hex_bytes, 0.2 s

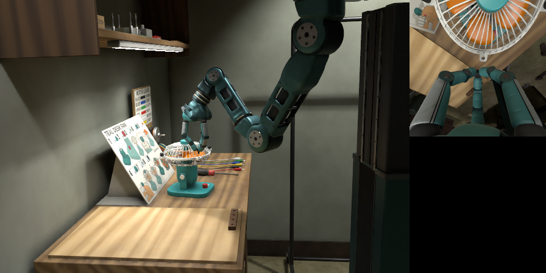R -32 298 1365, 0 100 -1, 100 0 3, 9, tips 0 -12 152, 10 6 152, -12 7 152. Base. Camera 495, -1 19 98, 100 3 0

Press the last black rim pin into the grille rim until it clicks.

8D07F87BC7F280A860FFF800800800800800800800800800800800800
